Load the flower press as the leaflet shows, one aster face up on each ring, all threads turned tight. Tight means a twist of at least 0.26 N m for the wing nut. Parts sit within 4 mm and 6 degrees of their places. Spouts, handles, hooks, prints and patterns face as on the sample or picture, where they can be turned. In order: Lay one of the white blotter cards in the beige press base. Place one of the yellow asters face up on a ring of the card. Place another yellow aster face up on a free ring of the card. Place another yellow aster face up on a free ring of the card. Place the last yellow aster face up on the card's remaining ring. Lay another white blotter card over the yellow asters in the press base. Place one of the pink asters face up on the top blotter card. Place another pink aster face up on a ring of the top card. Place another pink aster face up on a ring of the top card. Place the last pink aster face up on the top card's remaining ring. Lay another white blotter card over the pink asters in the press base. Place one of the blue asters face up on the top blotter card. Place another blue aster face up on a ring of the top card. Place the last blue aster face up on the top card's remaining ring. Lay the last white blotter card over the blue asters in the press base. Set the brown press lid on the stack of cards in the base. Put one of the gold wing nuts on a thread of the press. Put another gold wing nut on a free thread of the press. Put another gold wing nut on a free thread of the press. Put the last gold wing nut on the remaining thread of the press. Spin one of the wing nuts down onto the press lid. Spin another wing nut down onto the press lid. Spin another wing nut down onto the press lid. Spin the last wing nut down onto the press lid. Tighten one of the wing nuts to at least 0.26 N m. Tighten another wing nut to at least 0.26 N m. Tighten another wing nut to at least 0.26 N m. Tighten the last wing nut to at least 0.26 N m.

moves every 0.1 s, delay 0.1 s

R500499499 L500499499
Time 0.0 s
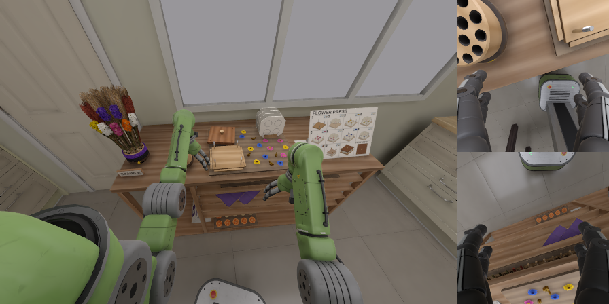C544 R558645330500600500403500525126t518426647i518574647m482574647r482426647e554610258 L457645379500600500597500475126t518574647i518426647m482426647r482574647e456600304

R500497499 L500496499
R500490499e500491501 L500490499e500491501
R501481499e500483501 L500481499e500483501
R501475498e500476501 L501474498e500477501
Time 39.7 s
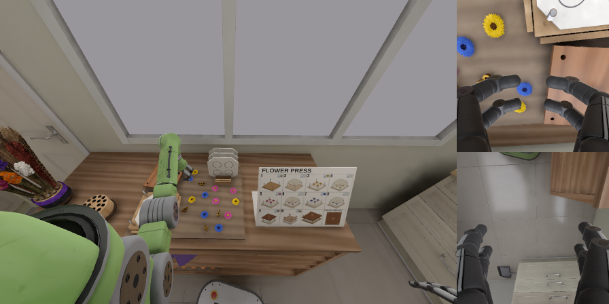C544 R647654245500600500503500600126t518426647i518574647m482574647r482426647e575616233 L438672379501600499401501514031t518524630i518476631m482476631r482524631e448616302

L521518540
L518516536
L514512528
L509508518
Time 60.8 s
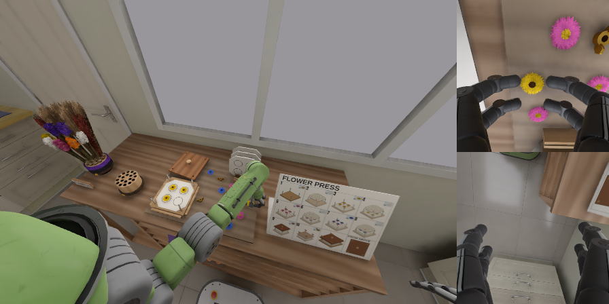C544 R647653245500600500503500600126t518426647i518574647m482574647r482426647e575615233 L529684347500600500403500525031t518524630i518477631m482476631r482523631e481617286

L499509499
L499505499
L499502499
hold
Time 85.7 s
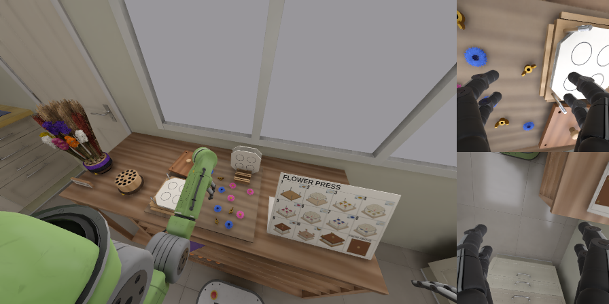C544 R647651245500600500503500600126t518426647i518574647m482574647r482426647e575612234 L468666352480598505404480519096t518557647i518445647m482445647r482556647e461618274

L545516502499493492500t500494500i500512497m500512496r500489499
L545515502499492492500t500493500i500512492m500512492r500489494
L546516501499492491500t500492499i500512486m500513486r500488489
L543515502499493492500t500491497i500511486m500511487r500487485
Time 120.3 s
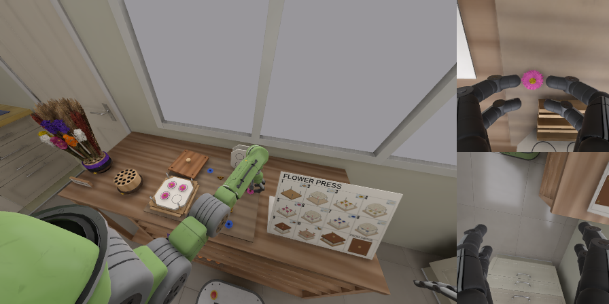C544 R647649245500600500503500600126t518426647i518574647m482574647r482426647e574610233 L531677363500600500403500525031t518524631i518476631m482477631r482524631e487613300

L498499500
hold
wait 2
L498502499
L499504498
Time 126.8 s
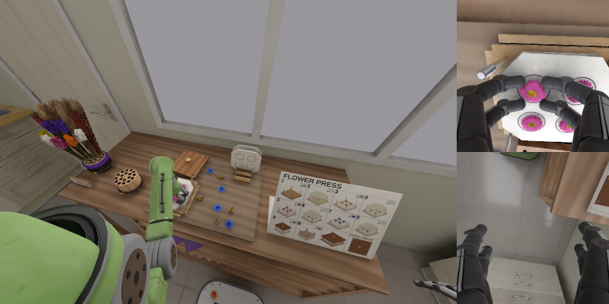C544 R647650245500600500503500600126t518426647i518574647m482574647r482426647e575610234 L436677348501600500403501525021t518518630i518482630m482482630r482518630e452624273

Lm500498500
Li500499500
Lr500501500
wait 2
L499496499
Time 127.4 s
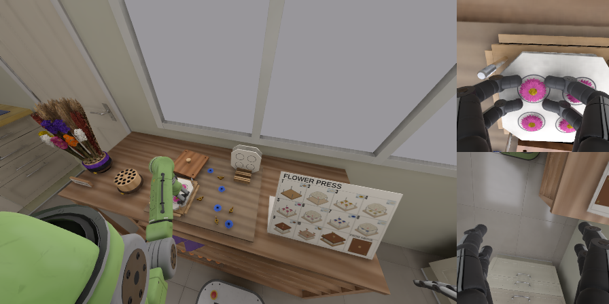C544 R647649245500600500503500600126t518426647i518574647m482574647r482426647e575610233 L436677348501600500403501525027t518522631i518478631m482479630r482521631e452624273

L499491500
L500481503
L502473507
L502468510
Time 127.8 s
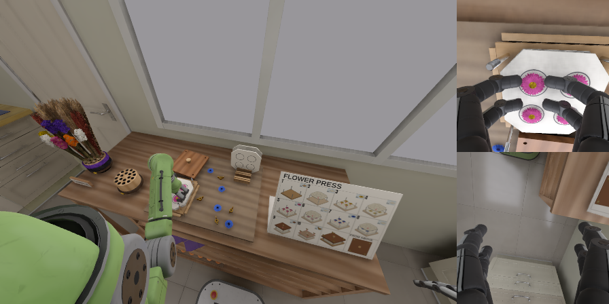C544 R647649245500600500503500600126t518426647i518574647m482574647r482426647e575610234 L436672349500600500403500525027t518522631i518478631m482479630r482521631e452622274

L502469511
L502475510
L501483506
L500491502
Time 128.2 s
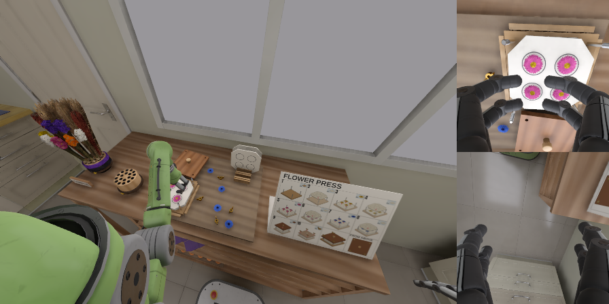C544 R647650245500600500503500600126t518426647i518574647m482574647r482426647e575610233 L437661353500600500403500525027t518522631i518478631m482479630r482521631e451616279

hold
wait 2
Lt500502502i500498502m500498502r500502502
Lt500513510i500487510m500487511r500513510
Lt500527516i500468517m500468517r500532517
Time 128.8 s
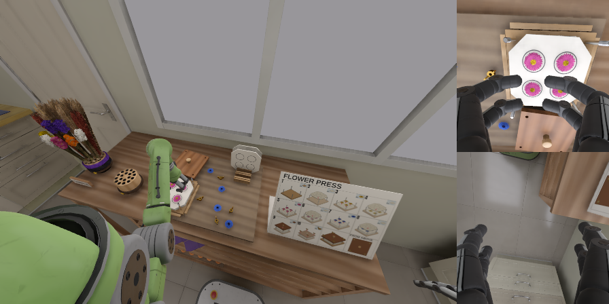C544 R647649245500600500503500600126t518426647i518574647m482574647r482426647e575610233 L437659353501600500403501525028t518522631i518478631m482478631r482522631e451614280

Lt500541513i500460514m500459514r500541514
Lt500537506i500465506m500464506r500535506
Lt500526500i500476499m500475499r500524499
hold
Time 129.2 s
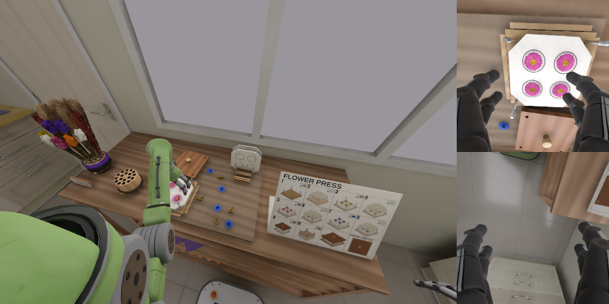C544 R647649245500600500503500600126t518426647i518574647m482574647r482426647e575610233 L437659353501600500403501525107t518562648i518439648m482439648r482562648e451614280

Lm500494499
hold
L502498501500499500500i500499500
L506495504500496500500
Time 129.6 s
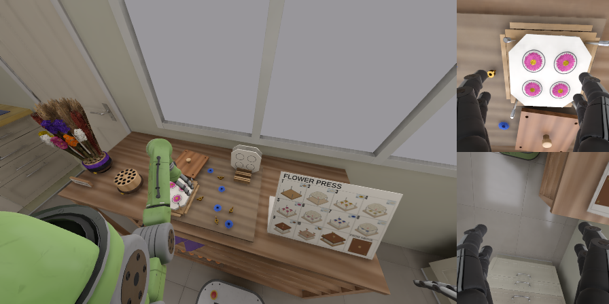C544 R647649245500600500503500600126t518426647i518574647m482574647r482426647e575610233 L437659353501600500403501525126t518574647i518427646m482425646r482573647e451614280

L512489508500490500500t500493500i500507500m500506500r500494500
L520482513500484500500t500488500i500513500m500512500r500489500
L528476518500479500500t500489500i500512500m500512500r500488500
L533472522500475500500t500491500i500511500m500511500r500489500
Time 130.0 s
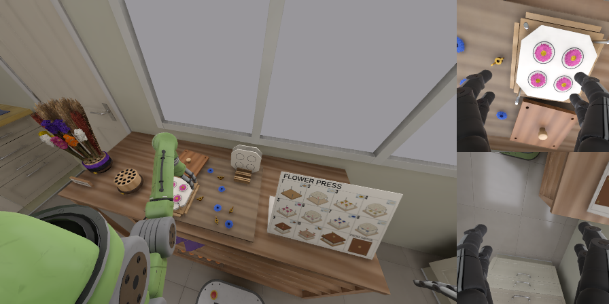C544 R647649245500600500503500600126t518426647i518574647m482574647r482426647e575610234 L444654358500600500400500508113t518565647i518436647m482434647r482565647e452610283

L536469524499472500500t500494500i500512500m500511500r500489500
L538467525499470500500t500495500i500512500m500511500r500489500
L539468525500470500500t500495500i500512500m500511500r500489500
L540472526500470500500t500493500i500512500m500511500r500489500
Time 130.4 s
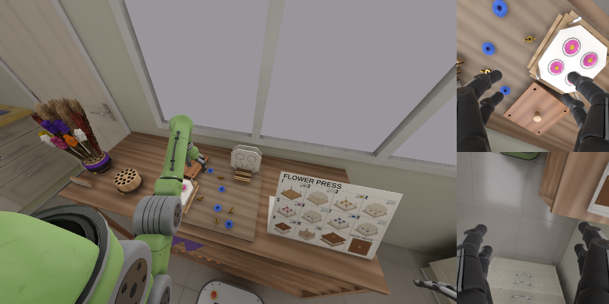C544 R647649245500600500503500600126t518426647i518574647m482574647r482426647e575610233 L459641368500600498405499468092t518557647i518449647m482447647r482552647e456598293

L541478527500470500500t500492500i500512500m500511500r500489500
L542485527500471501500t500492500i500512500m500511500r500489500
L543492528500471501500t500491500i500512500m500512500r500488500
L544497529500471500500t500491500i500512500m500512500r500488500
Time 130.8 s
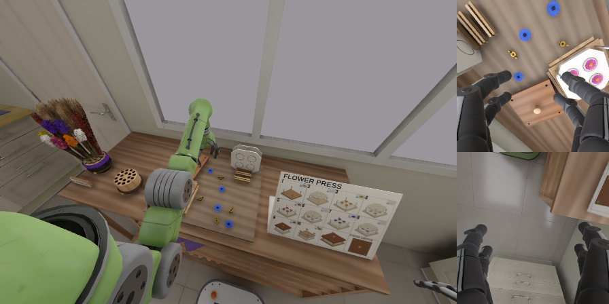C544 R647649245500600500503500600126t518426647i518574647m482574647r482426647e575610233 L474634378499600497423498436071t518549647i518461647m482459647r482541647e463586305

L545499530501471500500t500491500i500512500m500512500r500488500
L546500531501470501500t500490500i500512500m500512500r500487500
L544500530501471501500t500488500i500512500m500513500r500487500
L539500527501474500500t500487500i500505500m500512500r500489500
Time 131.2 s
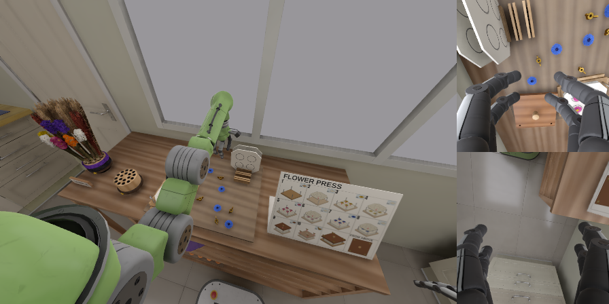C544 R647649245500600500503500600126t518426647i518574647m482574647r482426647e575610233 L496633392498600495461495408043t518536647i518477647m482474647r482525647e473579319

L530500521502480500500t500487500i500505500m500506500r500494500
L520499513502487500500t500487500m500504500r500496500
L510500507501493499500t500491497i500515495m500514495r500487495
L502500502501497499500t500497500i500502500m500502500r500499500
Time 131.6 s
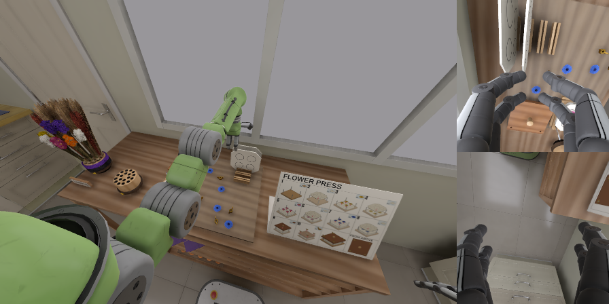C544 R647650245500600500503500600126t518426647i518574647m482574647r482426647e574610233 L507633399499600496485495401020t518519647i518483647m482483647r482516647e481570329

Lt500498500m500499500
Li500494502
hold
Lr500501500
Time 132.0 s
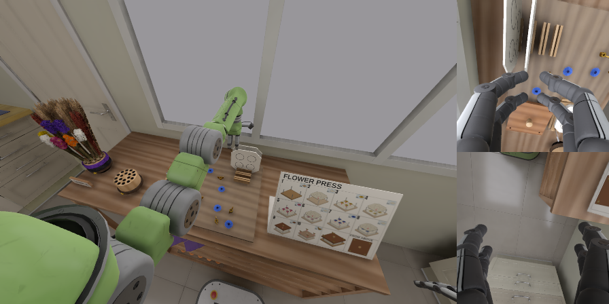C544 R647649245500600500503500600126t518426647i518574647m482574647r482426647e575610233 L508633400499600496487496401016t518516647i518485647m482485646r482515647e482570330

hold
L498500498
hold
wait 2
B500500495
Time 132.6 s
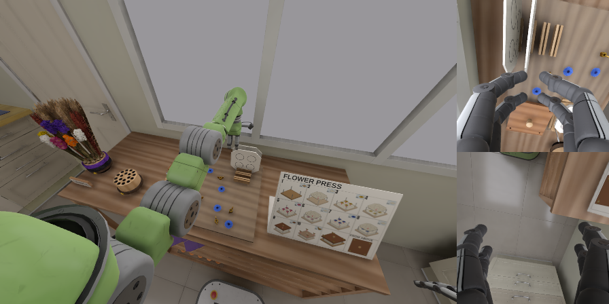C544 R647650245500600500503500600126t518426647i518574647m482574647r482426647e574610233 L508633400499600496486496401016t518516647i518484647m482484646r482516647e482570329

B500501481
B500502464
B500502455
B500502461
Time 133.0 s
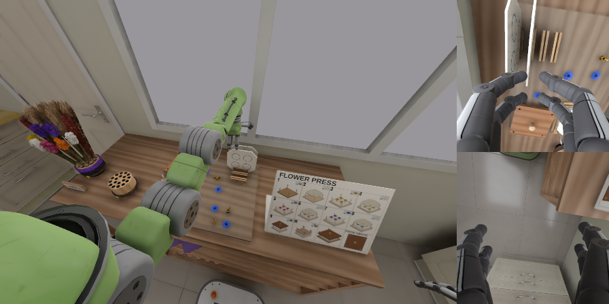C544 R647649245500600500503500600126t518426647i518574647m482574647r482426647e575610233 L508633400499600496486496401016t518516647i518484647m482484646r482516647e482570329

B500501477
hold
hold
hold
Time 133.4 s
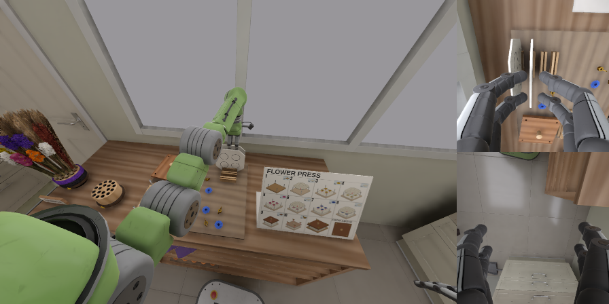C544 R647650245500600500503500600126t518426647i518574647m482574647r482426647e574610233 L507633400499600496486496401016t518516647i518484647m482484646r482516647e481570330

hold
hold
hold
L497501498
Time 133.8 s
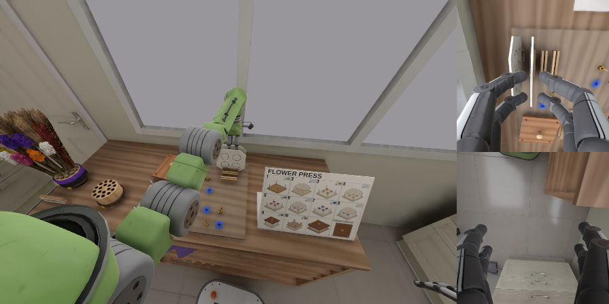C544 R647649245500600500503500600126t518426647i518574647m482574647r482426647e575610233 L508633400499600496487496401016t518516647i518484647m482484646r482516647e482570329

L494504500
L492510501
L491514501
L491517500
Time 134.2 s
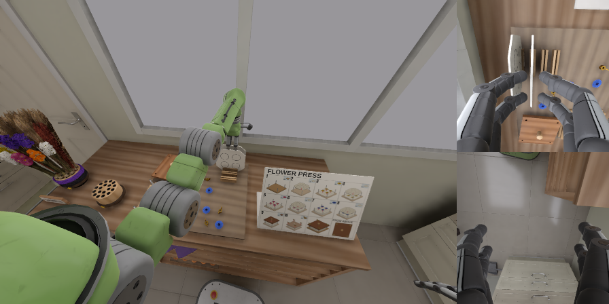C544 R647650245500600500503500600126t518426647i518574647m482574647r482426647e574610233 L506635401499600496486496401016t518516647i518484647m482484646r482516647e481572330

L493516499
L497512498
L499507498
L499503498
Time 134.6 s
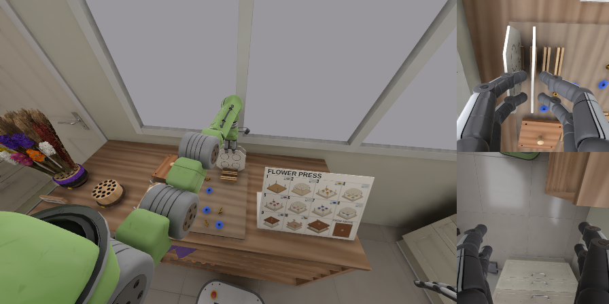C544 R647649245500600500503500600126t518426647i518574647m482574647r482426647e575610233 L504642401499600496487496401016t518516647i518484647m482484646r482516647e480576330

hold
hold
Lt500497500i500503500m500502500r500497500
Lt500495500i500505500m500505500r500495500
Lt500495500i500505500r500495500
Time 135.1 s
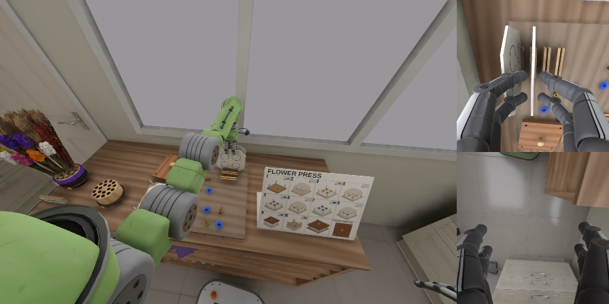C544 R647650245500600500503500600126t518426647i518574647m482574647r482426647e575610233 L504643401499600496486496401015t518515647i518484647m482484646r482515647e480577330

Lt500495500i500505500m500505500r500495500
Lt500495500i500505500m500505500r500494500
Lt500495500i500505500m500505500r500494500
Lt500495500i500505500m500505500r500495500
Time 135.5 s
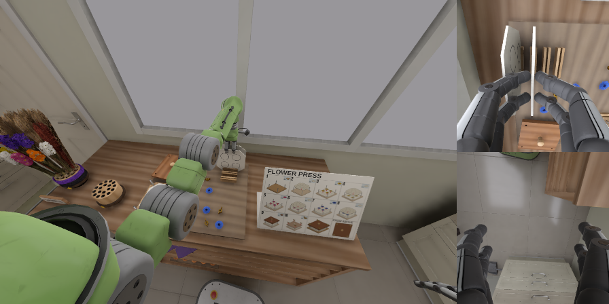C544 R647650245500600500503500600126t518426647i518574647m482574647r482426647e575610233 L504643401499600496486496401003t518509647i518490647m482490647r482509647e480577330

L498495499t500497499i500505498m500505498r500495498
L498490499t500492495i500513493m500512493r500488493
L498481497t500487492i500520489m500519489r500481489
L497475493499501501500t500486492i500520489m500519490r500480489
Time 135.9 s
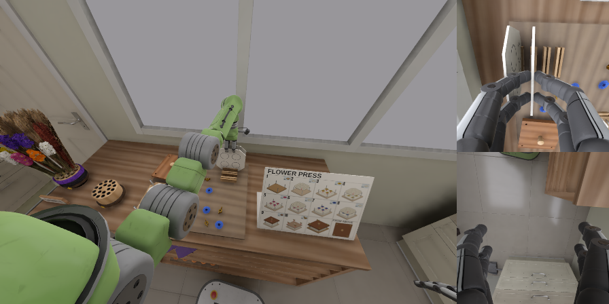C544 R647650245500600500503500600126t518426647i518574647m482574647r482426647e575610233 L504641401499600496487496401000t518507647i518492647m482492647r482507647e480575330

L494474483499503502500t500487493i500519490r500481490
L490478473499505504500
L485488463498508505500
L482494458498510507500
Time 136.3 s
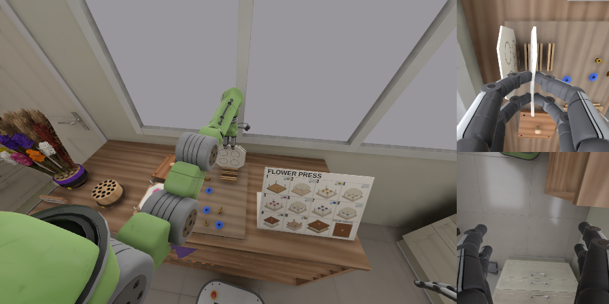C544 R647650245500600500503500600126t518426647i518574647m482574647r482426647e574610233 L502631395496600496483495402000t518507646i518493646m482492646r482507646e479574324

L479499459498511509500
L478500464498512510500
L477502472498513511500
L476503478499514513500
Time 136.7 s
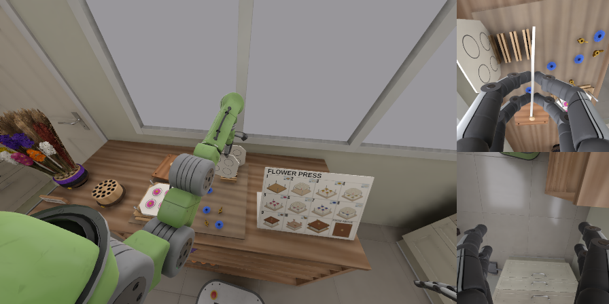C544 R647650245500600500503500600126t518426647i518574647m482574647r482426647e575610233 L494630380485599496469492405000t518507646i518493646m482492646r482507646e477582311

L475504481500515513500
L476504482500515513500
L476503483499515513500
L476501484499514513500
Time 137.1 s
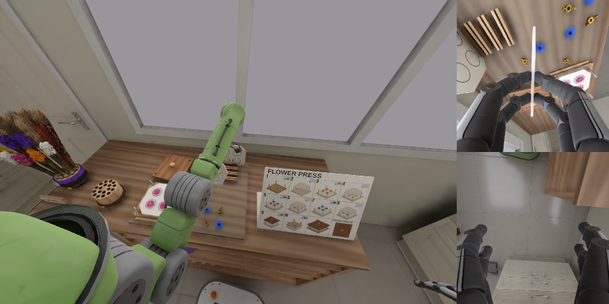C544 R647650245500600500503500600126t518426647i518574647m482574647r482426647e575610233 L484631372467595502452485414000t518507646i518493646m482492646r482507646e475589301

L477499486498514513500
L478498488497513514500
L479495490496512514500
L480494492495512515500
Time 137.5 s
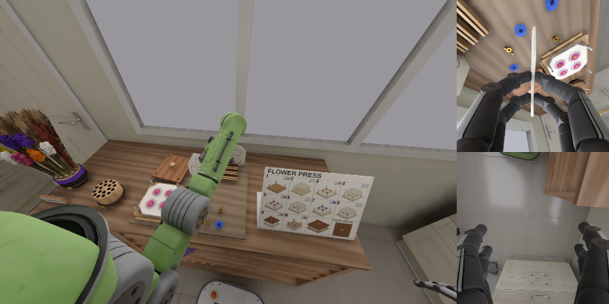C544 R647650245500600500503500600126t518426647i518574647m482574647r482426647e575610233 L475631367452587508439473425000t518507646i518493646m482492646r482507646e474596294

L481493493494511515500
L481494493494511515500
L480493493495511515500
L480493492495511514500
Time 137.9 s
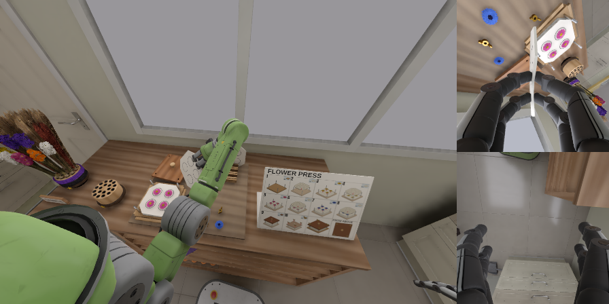C544 R647650245500600500503500600126t518426647i518574647m482574647r482426647e575610233 L467628364436576511435455439000t518507646i518493646m482492646r482507646e473601290

L481494492494511514500
L482495492494511514500
L483498492492511514500e496518488
L483501491490510513500
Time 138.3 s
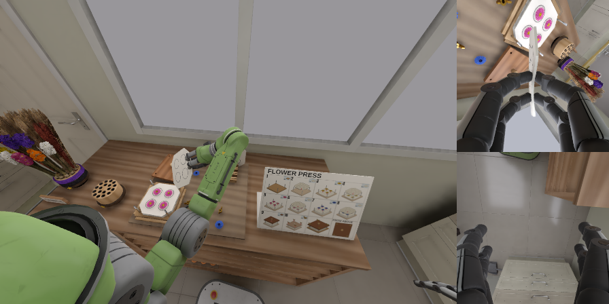C544 R647650245500600500503500600126t518426647i518574647m482574647r482426647e575610233 L459625361425563517437438453000t518507646i518493646m482492646r482507646e472611286

L485505491489509512500
L487508491488509511500
L488509491487509511500
L489510491487509511500
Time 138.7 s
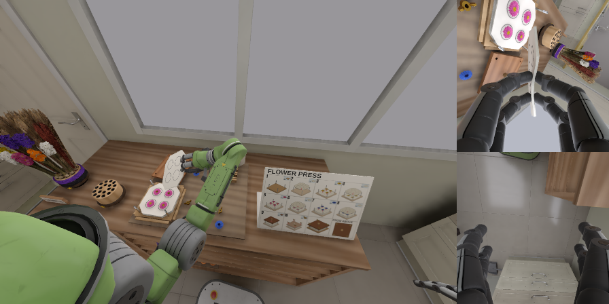C544 R647650245500600500503500600126t518426647i518574647m482574647r482426647e575611233 L453626358417552520444422473000t518507646i518493646m482492646r482507646e470616281

L489510491487509511500
L489510491487508510500
L489509491488507509500
L490508492490507508500
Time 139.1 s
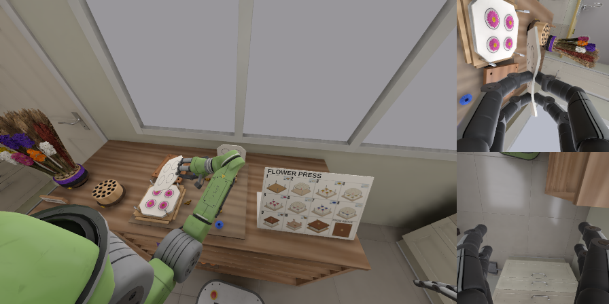C544 R647650245500600500503500600126t518426647i518574647m482574647r482426647e575611233 L448630355412543521455411495000t518507646i518493646m482492646r482507646e467620276

L493505494493505506500
L495503496495503504500
hold
hold
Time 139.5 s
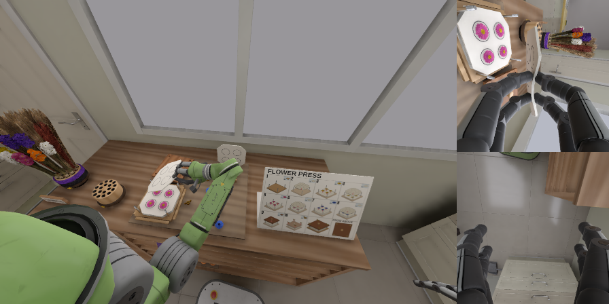C544 R647650245500600500503500600126t518426647i518574647m482574647r482426647e575611234 L446632353410538523463407509000t518507646i518493646m482492646r482507646e465622272

hold
B500500505
B501500519
B501500535
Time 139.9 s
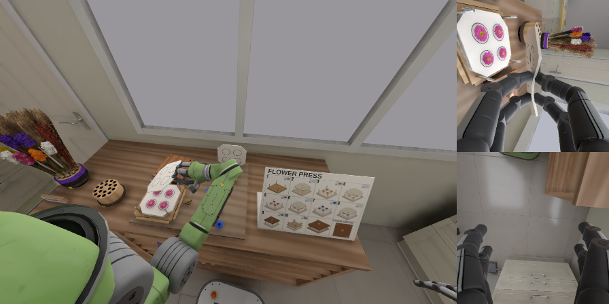C544 R647650245500600500503500600126t518426647i518574647m482574647r482426647e575611233 L446632353410537523464407510000t518507646i518493646m482492646r482507646e465622272

B502499544
B501499539
B501500523
hold
